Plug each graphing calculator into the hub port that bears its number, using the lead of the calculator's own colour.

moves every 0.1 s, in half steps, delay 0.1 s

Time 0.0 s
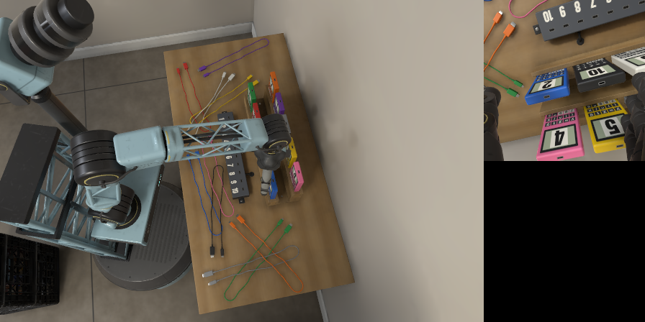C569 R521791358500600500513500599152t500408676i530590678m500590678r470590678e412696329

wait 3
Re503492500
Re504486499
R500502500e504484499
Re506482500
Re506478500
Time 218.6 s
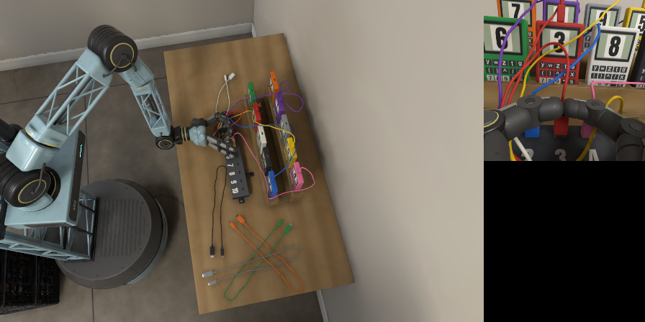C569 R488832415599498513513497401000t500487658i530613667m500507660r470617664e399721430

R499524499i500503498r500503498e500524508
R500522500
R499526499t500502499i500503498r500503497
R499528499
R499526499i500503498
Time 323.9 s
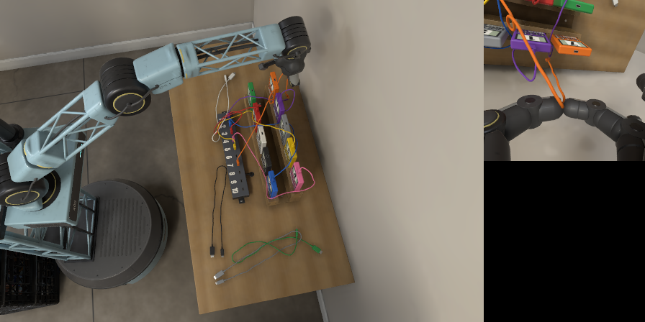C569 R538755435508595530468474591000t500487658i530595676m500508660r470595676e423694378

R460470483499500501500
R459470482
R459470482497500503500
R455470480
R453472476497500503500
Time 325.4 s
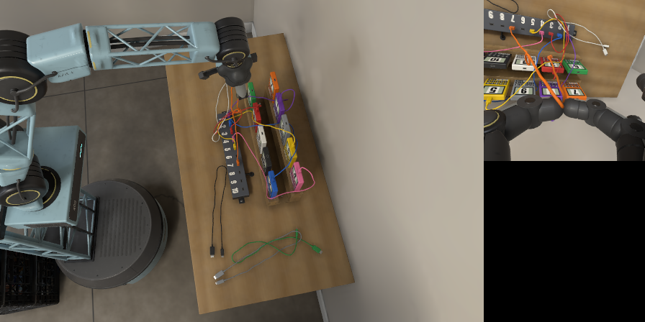C569 R493732407504597525470478593000t500487658i530595676m500508661r470595676e382651361

R424494443
R426500446496498504500
R428514451496498504500
R432530458494500506500
R435540460
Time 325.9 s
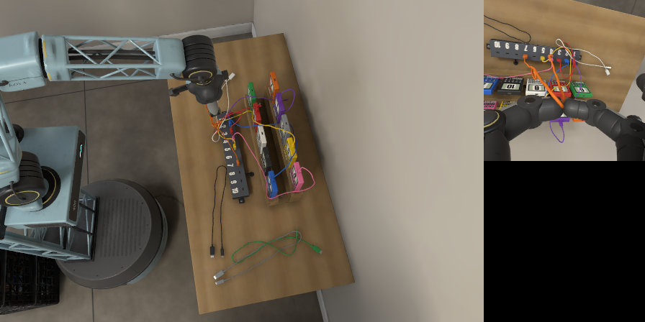C569 R472734393501597522470479593000t500487658i530595676m500508661r470595676e364641352

R438544463496500504500
R442550465496500504500
R446558469496500504500
R452560475
R456562479497500503500
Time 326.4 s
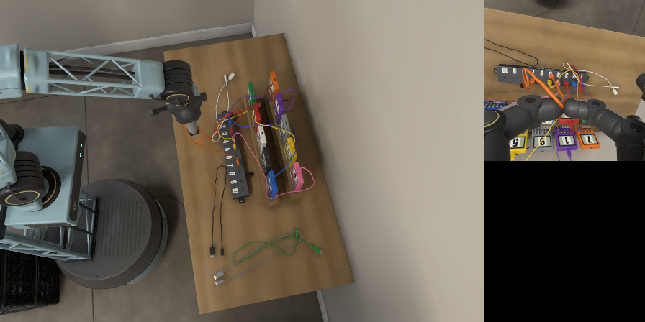C569 R456748384498598519471481594000t500487658i530595676m500508661r470595676e354638347

R465564482497500503500
R472566486497500503500
R476566490497500503500
R480562494e517506517
R486556497499500501500
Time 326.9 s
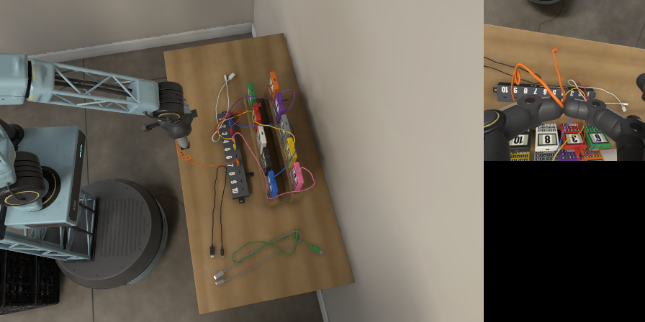C569 R448766380496598517471482594000t500487658i530595676m500508661r470595676e354638347

R489552500499500501500
R494544497
R497534497
R500522500
R500514500
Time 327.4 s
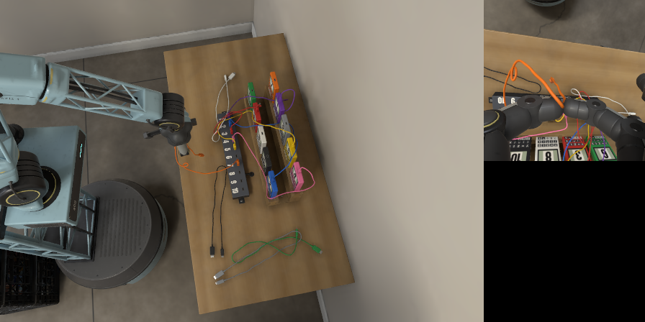C569 R446778380495599516472483594000t500487658i530595676m500508661r470595676e359640350

hold
hold
hold
R500500500
hold
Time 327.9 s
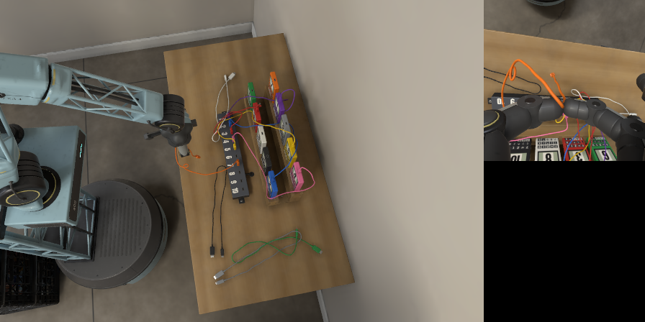C569 R446779380495599516472483594000t500487658i530595676m500508661r470595676e360640351

hold
hold
hold
hold
hold
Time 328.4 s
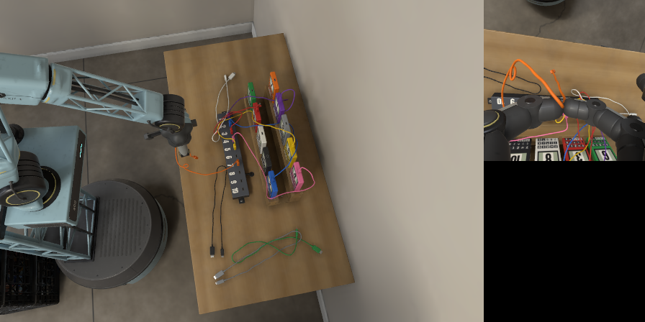C569 R446779380495599516472483594000t500487658i530595676m500508661r470595676e360640351

hold
hold
hold
hold
hold
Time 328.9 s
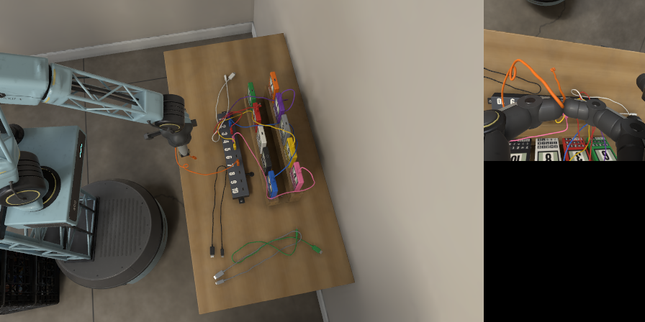C569 R446779380495599516472483594000t500487658i530595676m500508661r470595676e360640351

hold
hold
hold
hold
hold
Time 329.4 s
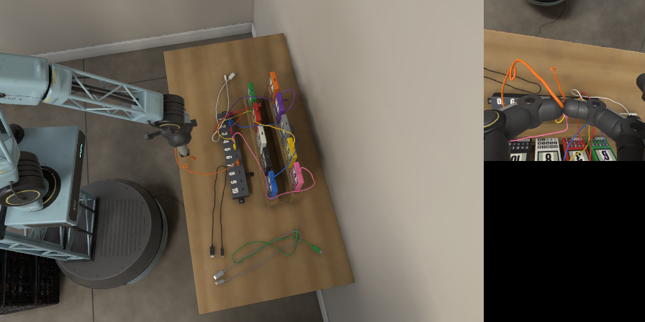C569 R446779380495599516472483594000t500487658i530595676m500508661r470595676e360640351

R499500516500490500500
R497500531500480500500
R497502545500472500500
R496502552500468500500
R496502561500462500500
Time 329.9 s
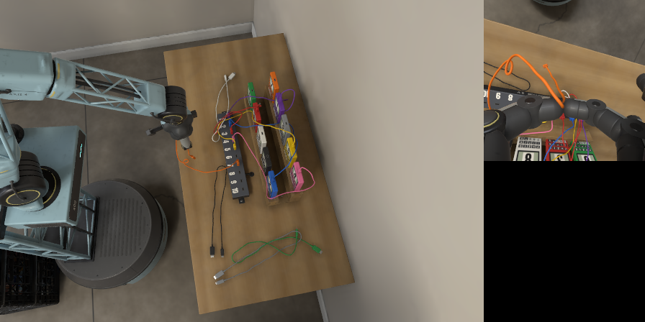C569 R445779387492599515457483588000t500487658i530595676m500508661r470595676e362641352

R493502566500458500500
R493504572501456501500
R494506574501454501500
R496508575500454500500
R494510576501456499500
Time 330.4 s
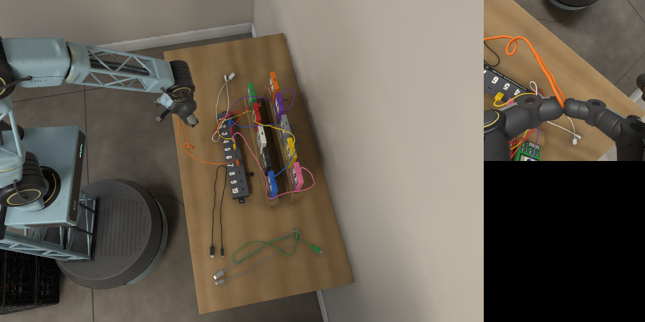C569 R444781406486599511425483564000t500487658i530595676m500508661r470595676e368644359

R493514572503458500500
R494516568501460501500e524520538
R496518561500464500500
R494522559501470499500
R496526547501478499500
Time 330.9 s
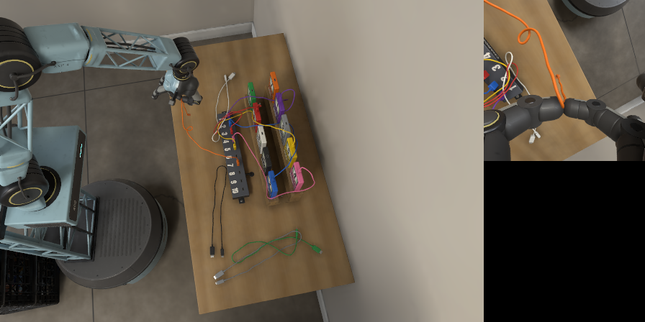C569 R443785424483598505407483532000t500487658i530595676m500508661r470595676e375649368

R497528534500486500500
R497532520
R500534503503498500500
R503534492
R503532486
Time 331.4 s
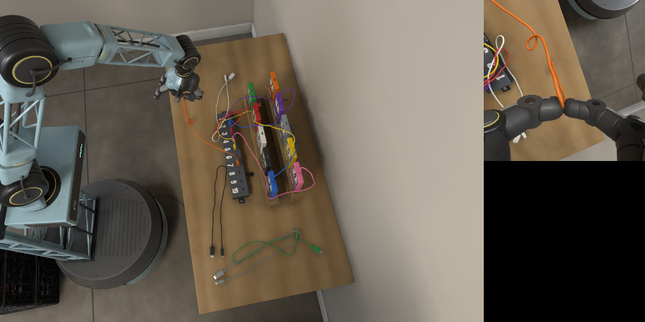C569 R442793430483598504404482522000t500487658i530595676m500508661r470595676e381654374

R506532475
R507532462
R513536448
R516540436
R517546432e521510490
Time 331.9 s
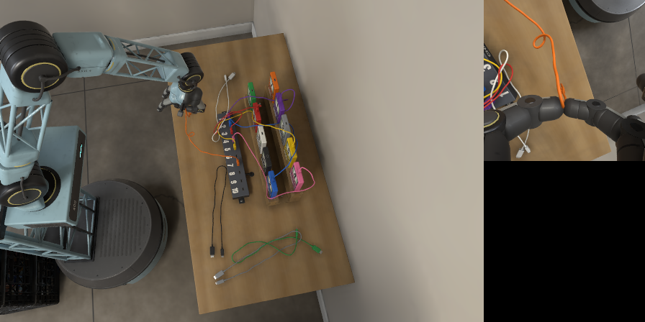C569 R445803421483598504404482522000t500487658i530595676m500508661r470595676e386656372

R517552429e527514493
R516558431e534518489
R517562432e540522486
R514564438e544526487
R513566445
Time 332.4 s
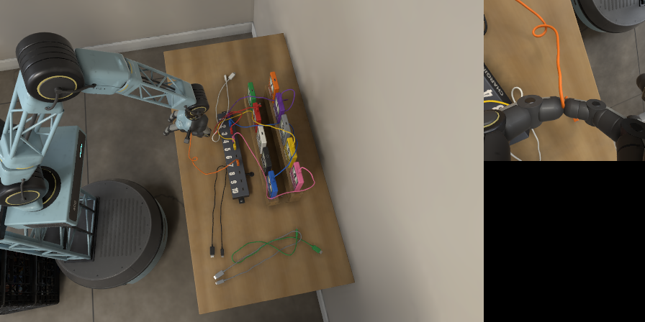C569 R449819402483598505404482522000t500487658i530595676m500508661r470595676e394660368

R511566452
R508564460
R507562470
R506560477
R504550482
